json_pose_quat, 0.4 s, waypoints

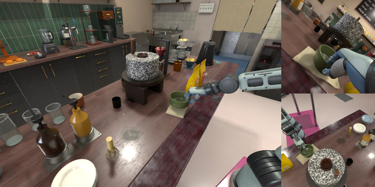R 678 1 965, 24 12 -96, 87 41 26, 2, tips 12 30 105, 20 43 106, 6 45 106, -9 36 47, -18 36 43. Camera 323 547 1406, 71 -45 -54, -54 -84 -1
{"arm": {"position": [0.678, 0.001, 0.965], "rotation": [0.069, 0.530, 0.837, 0.113], "gripper": 0.002, "thumb": [0.012, 0.030, 0.105], "index": [0.020, 0.043, 0.106], "middle": [0.006, 0.045, 0.106], "ring": [-0.009, 0.036, 0.047], "little": [-0.018, 0.036, 0.043]}}

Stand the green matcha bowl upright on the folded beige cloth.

{"arm": {"position": [0.678, 0.002, 0.998], "rotation": [0.071, 0.535, 0.835, 0.107], "gripper": 0.023, "thumb": [0.013, 0.017, 0.104], "index": [0.020, 0.060, 0.106], "middle": [0.005, 0.060, 0.105], "ring": [-0.009, 0.035, 0.050], "little": [-0.018, 0.034, 0.045]}}
